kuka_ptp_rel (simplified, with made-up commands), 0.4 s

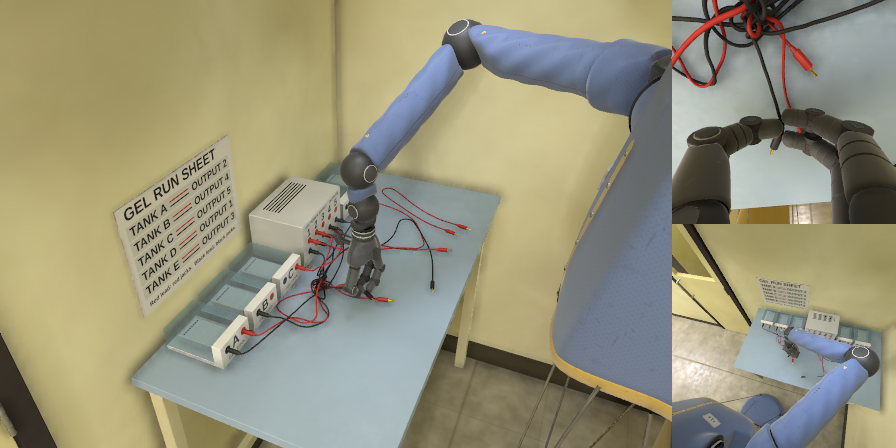R joints 88 33 -121 106 -59 -10 -103, 665 -163 44, -1 1 -100, -10 -99 -1, 0, tips 0 -13 159, 15 6 160, -15 9 161. Torso joints 908. Base. Camera 136 843 1016, 43 -71 -55, -86 -51 -2

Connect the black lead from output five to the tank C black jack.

PTP_REL {A1 -0.07, A2 0.23, A3 0.02, A4 1.29, A5 -0.19, A6 -0.72, A7 0.89}
